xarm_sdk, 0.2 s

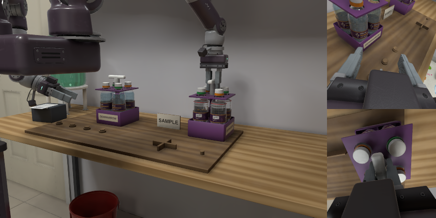R 563 -368 198, 0 -1 -100, 2 -100 1, 23. L 366 184 144, 48 -77 -42, -85 -53 0, 80. Base. Camera -399 -682 315, 86 47 -20, 48 -88 0
right.set_servo_cartesian([562.5, -368.2, 197.6, 179.6, 0.0, 0.9])
right.set_gripper_position(209)
left.set_servo_cartesian([365.9, 184.2, 144.3, 179.3, -65.1, -57.2])
left.set_gripper_position(724)
base.move(0.0, 0.0, 0.0)

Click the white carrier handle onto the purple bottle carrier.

right.set_servo_cartesian([563.9, -368.9, 195.5, 179.9, 0.1, 0.9])
right.set_gripper_position(121)
left.set_servo_cartesian([367.9, 182.4, 144.8, 179.2, -65.0, -57.0])
base.move(0.1, 0.1, 0.0)
